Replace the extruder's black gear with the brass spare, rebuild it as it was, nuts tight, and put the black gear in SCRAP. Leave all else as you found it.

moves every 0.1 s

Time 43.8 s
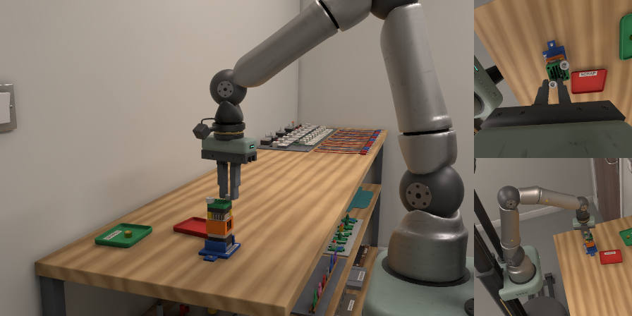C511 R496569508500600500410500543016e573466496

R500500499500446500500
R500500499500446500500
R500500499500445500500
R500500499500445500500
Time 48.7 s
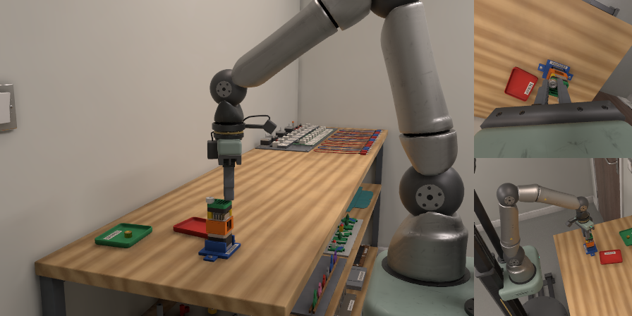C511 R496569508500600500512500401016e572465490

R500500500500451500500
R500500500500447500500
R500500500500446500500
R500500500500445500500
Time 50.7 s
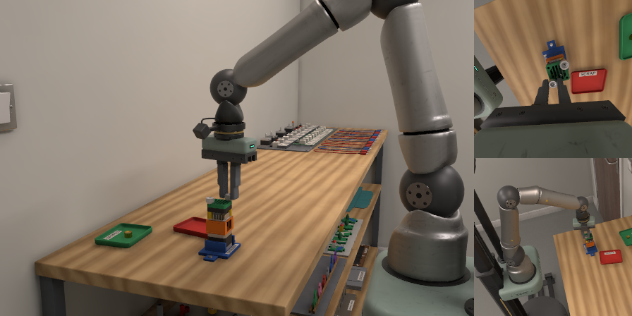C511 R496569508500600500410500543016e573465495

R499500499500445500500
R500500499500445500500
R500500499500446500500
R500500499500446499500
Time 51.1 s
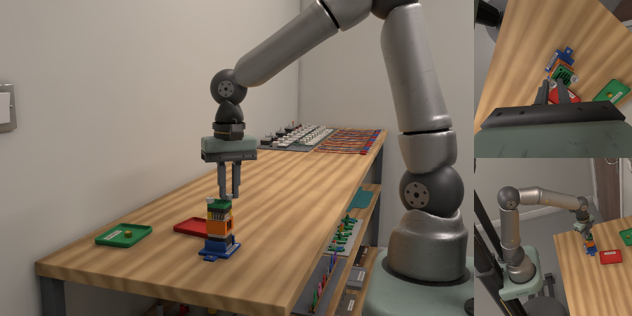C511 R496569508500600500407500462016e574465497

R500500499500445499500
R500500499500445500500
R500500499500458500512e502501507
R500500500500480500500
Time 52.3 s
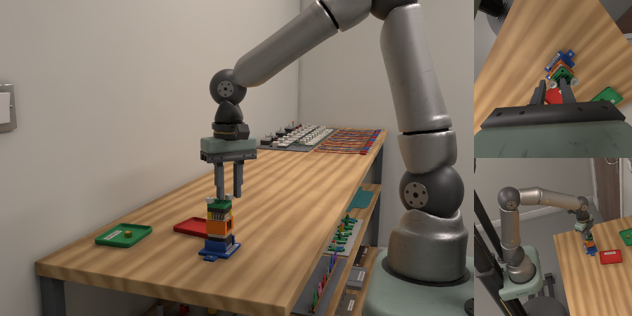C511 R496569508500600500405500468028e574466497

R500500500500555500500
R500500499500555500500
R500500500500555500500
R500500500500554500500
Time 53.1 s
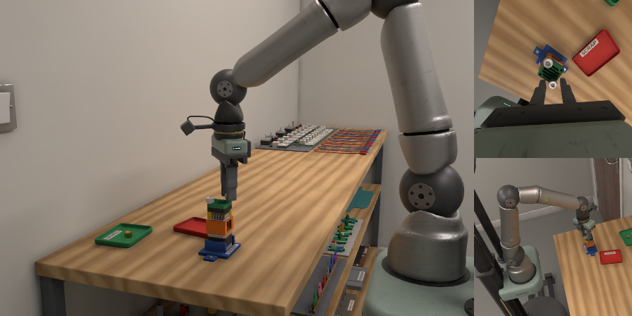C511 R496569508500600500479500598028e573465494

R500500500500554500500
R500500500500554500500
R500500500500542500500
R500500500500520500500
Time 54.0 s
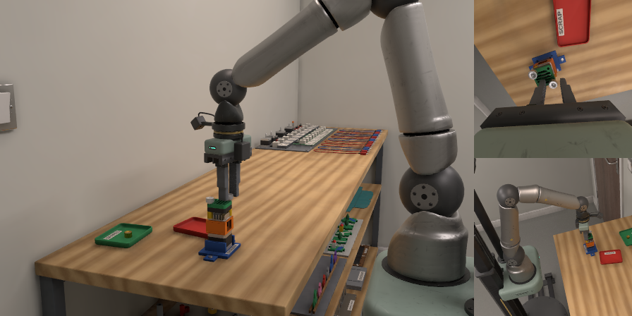C511 R496569508500600500555500583024e573465492

hold
hold
R500500500500487500500
R500499500500465500500
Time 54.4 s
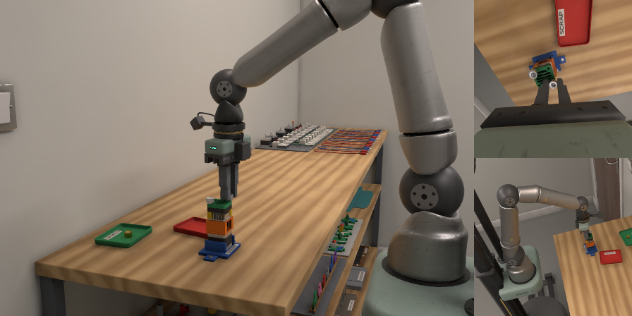C511 R496569508500600500549500587016e573465492

R500499499500450500500
R500499499500446500500
R500499500500446500500
R500499500500446500500
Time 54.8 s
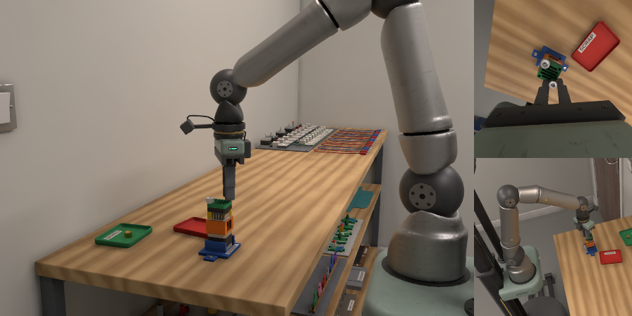C511 R496569508500600500472500596016e573465493

R500499500500445500500
R500499500500445500500e501500507
R500499500500446500500
R500499500500446500500
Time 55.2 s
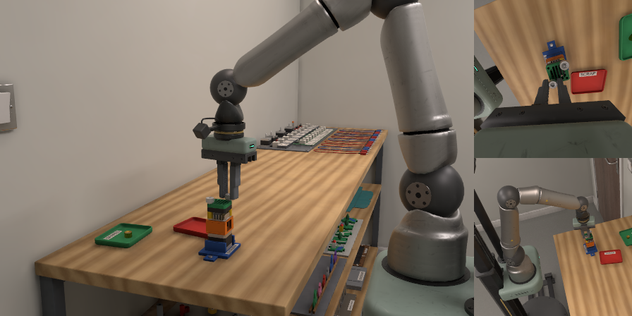C511 R496569508500600500410500544016e573465496

R500499500500445500500
R500499500500445500500
R500500500500446500500
R500500500500446500500
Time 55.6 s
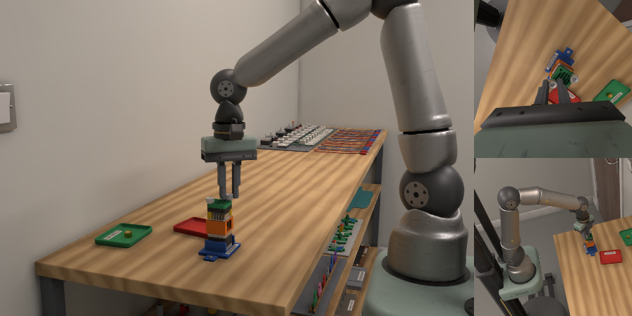C511 R496569508500600500407500462016e574465497

R500500500500445500500
R500500500500445500500
R500498500500458500500
R500496500500480500500
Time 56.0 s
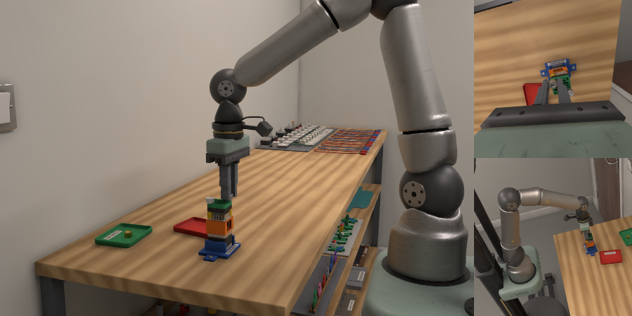C511 R496569508500600500459500409016e574466499

R500496500
hold
R500499500
hold
hold
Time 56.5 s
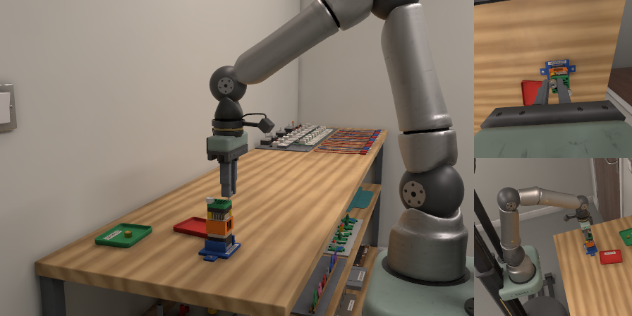C511 R496568508500600500463500407016e575465498

R500491500500504500500
R501483501500511500500
R502487506500528500500
R503495513500544500500
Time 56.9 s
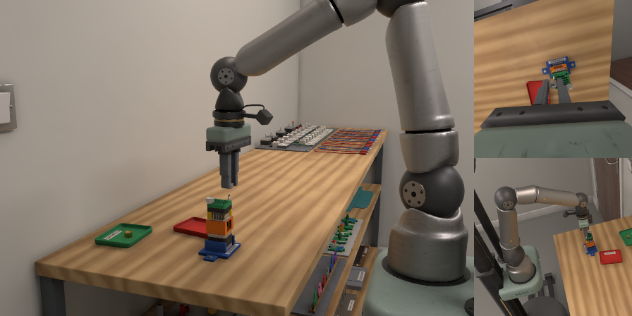C511 R496563509500600500444500417016e577465496

R505501516500552500500
R506505516500554500500
R505509515500555500500
R504510514500555500500
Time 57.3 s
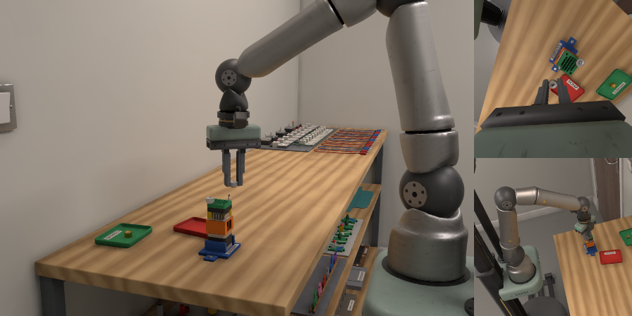C511 R499565516500600500401500485016e576465496

R504511514500555500500
R504512513500555500500
R505512513500555499500
R504512512500555500500
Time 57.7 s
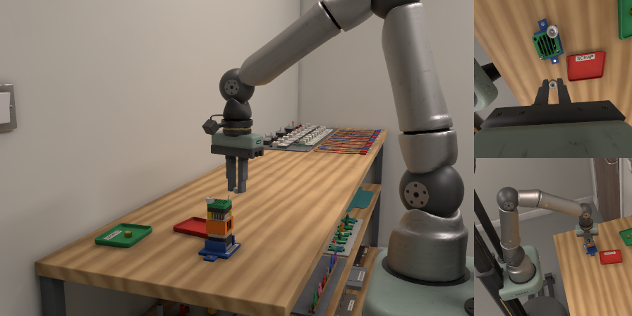C511 R500570522500600500423500564016e574465498

R504514511500555500500
R503514510500555500500
R503515510500555500500
R503516508500556500500e494504507
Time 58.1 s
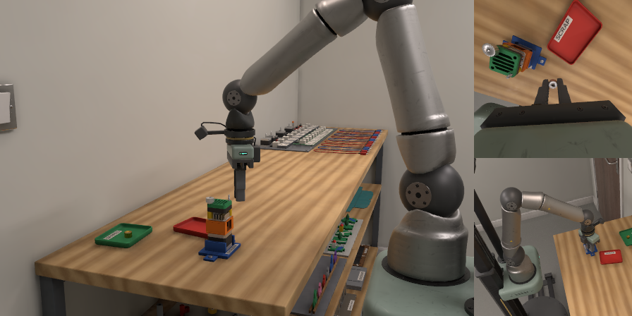C511 R502576527500600500497500600016e571466500

R503516507500556500500
R502516507500555500500
R501517504500555500500
R501519503500553500500
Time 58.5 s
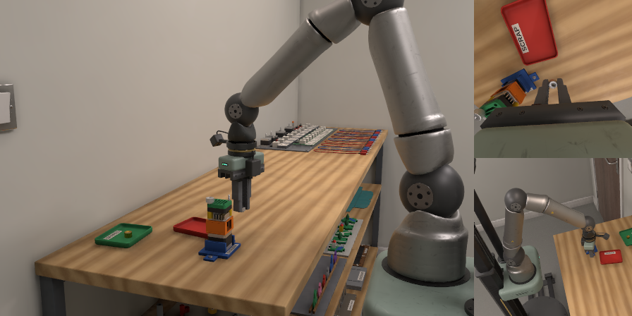C511 R503584530500600500573500568016e567468502

R501521502500540500500
R500524501500526500500
R500522500500513500500
R500519499
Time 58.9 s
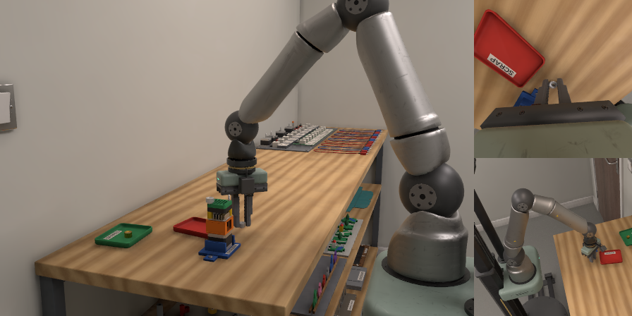C511 R503594530500600500595500530016e561471504

R500513500
R500509501500500500512
hold
R500501500
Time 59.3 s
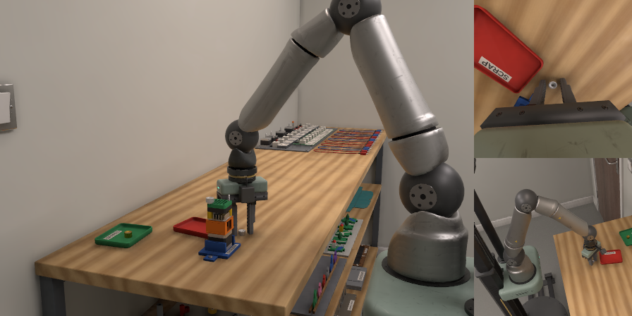C511 R503598531500600500595500530028e559472506

hold
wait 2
R500489500500504500500
R499476499500510500500
R497464495501525500500
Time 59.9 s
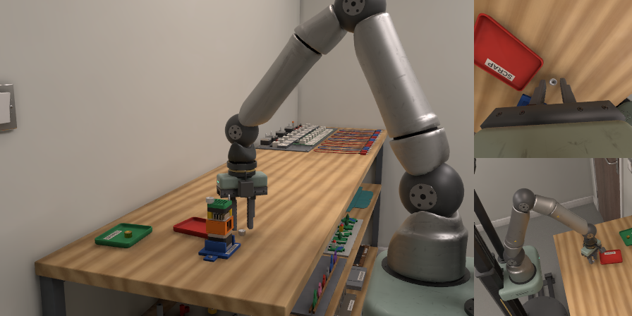C511 R503593530500600500597500523028e561471503

R495457491500539500500
R491454486500546500500
R488455481500548500500
R484459475500548500500
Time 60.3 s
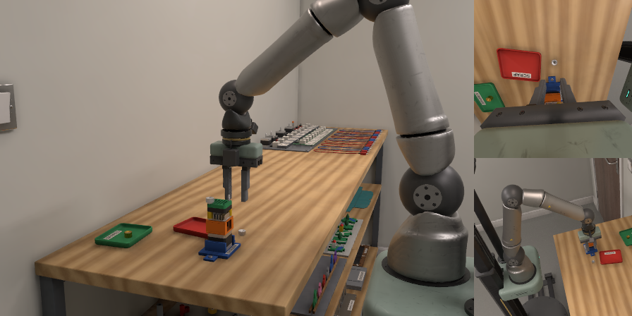C511 R499573524500600500591500458028e570466494

R482463472500547500500
R479469469500547500500
R478476467500545500500
R481491471500538500500
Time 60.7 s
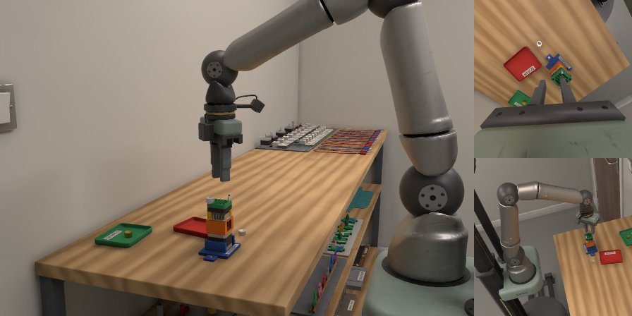C511 R490559511500600501542501409028e571465489

R485506477499530500500
R491520487499524501500
R496529494500518500500
R499524498500510500500
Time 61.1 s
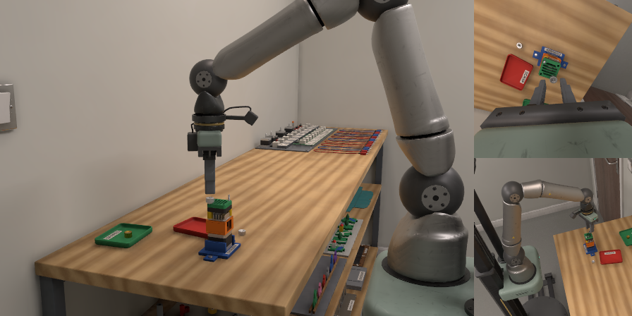C511 R486566504500600500505500400028e565467488

R500515499
R500506500
hold
R500501500
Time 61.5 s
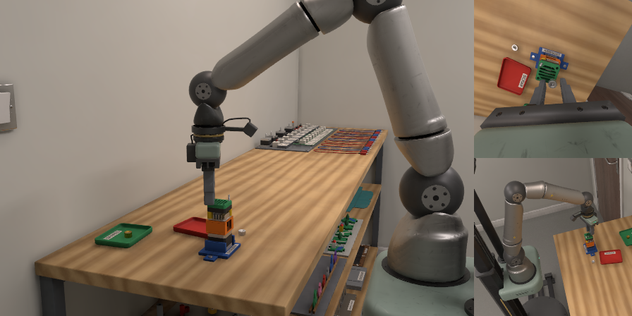C511 R486570504500600500502500400028e564468489

hold
hold
R500502501
R500504501500500500472
hold
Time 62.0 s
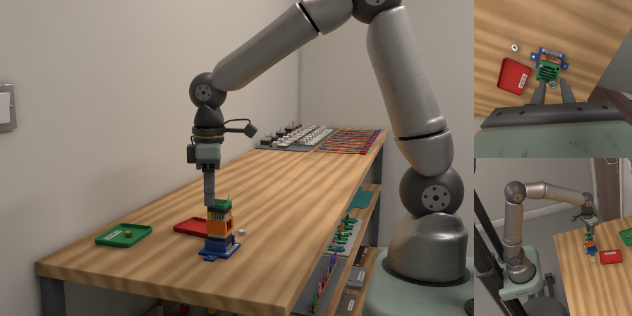C511 R486571504500600500502500400024e563468489

hold
hold
R500502500500496500500
R500502500500477500500
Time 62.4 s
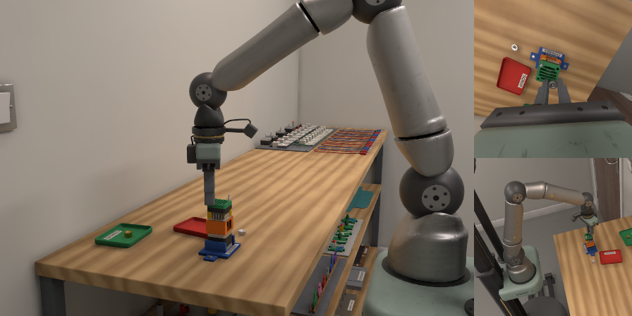C511 R486571504500600500504500400016e563468489

R500502500500456500500e501500507
R500502500500447500500
R500502500500445500500
R500503500500444500500
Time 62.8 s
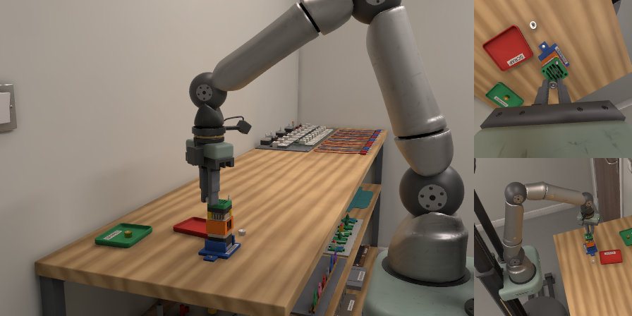C511 R486571504500600500570500429016e564468491

R500503501500444500500
R500503501500445500500
R500503501500445500500
R500503501500445500500
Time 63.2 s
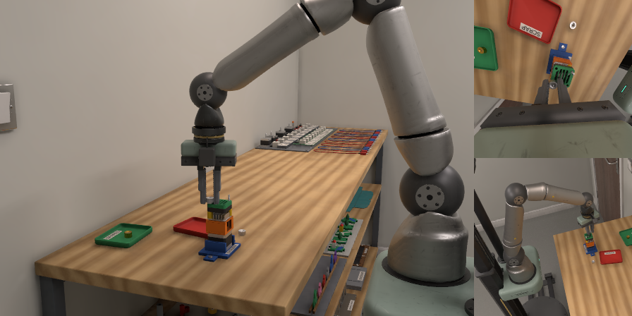C511 R486571504500600500600500505016e564468493

R500503501500445500500
R500503501500445500500
R499503501500445500500
R499503501500445500500
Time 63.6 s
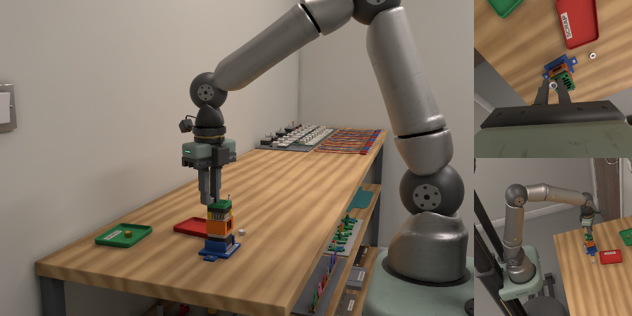C511 R486571504500600500564500577016e565468495

R499503500500444500500e500501510
R499502500500444500500
R499502500500445500500
R499501500500445500500
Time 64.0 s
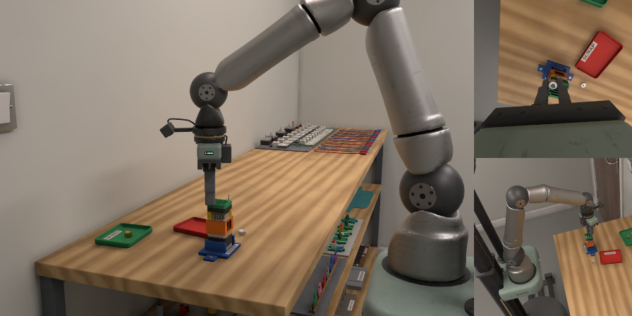C511 R486571504500600500485500599016e565468498

R499501500500445500500
R499500500500445500500
R499500500500444500500
R499499500500445500500
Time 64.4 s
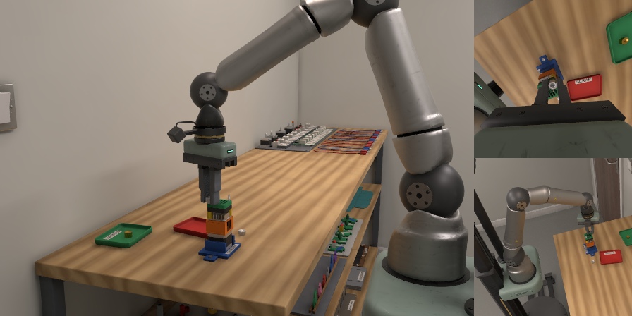C511 R486571504500600500416500555016e566469501

R499499500500445500500e501503512
R500499500500445500500
R500498500500445500500
R500498500500446500500
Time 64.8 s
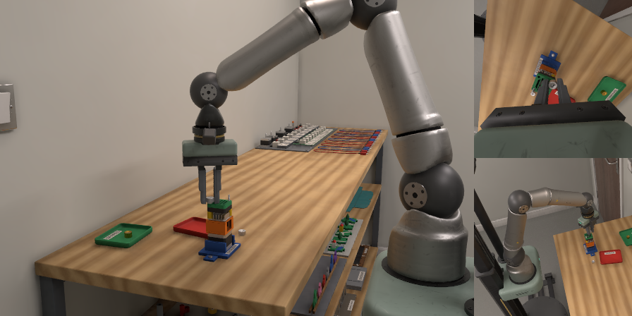C511 R486571504500600500403500474016e566470506

R500498500500445500500
R500499500500445500500
R500499500501446500500e501505519
R500499500501446500500
